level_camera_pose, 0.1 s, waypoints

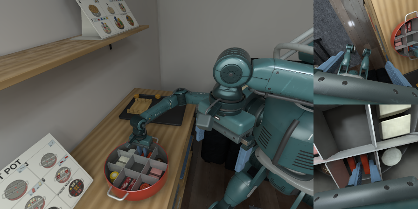R -114 696 651, 1 100 0, -92 0 40, 20. L 132 323 306, 0 100 0, -54 0 84, 110. Base. Camera 725, -3 52 85, 100 6 0
R471674413501600500408500540020 L533581326500600500446500584110 B500500500

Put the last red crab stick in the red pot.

R471672413500600500409500541020 L533581327
